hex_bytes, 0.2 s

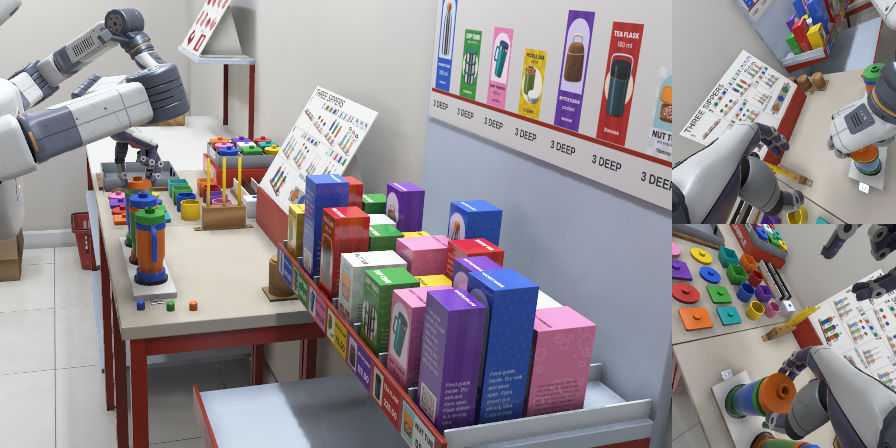R -433 453 1739, 7 99 -10, 66 3 75, 51, tips 15 14 124, 24 80 125, 6 79 125, -10 43 56, -22 42 51. L -406 310 1854, -1 100 0, -93 -1 37, 57, tips 15 -10 125, 24 -82 125, 6 -83 125, -9 -40 66, -21 -39 59. Base. Camera 1471, 1 29 96, 100 -5 0

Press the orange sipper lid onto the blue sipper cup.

8028078227C78D98009FA800800800800800800800800800800800800800800800800800800800800800678800800800800800800800800800800800800800800800800800800
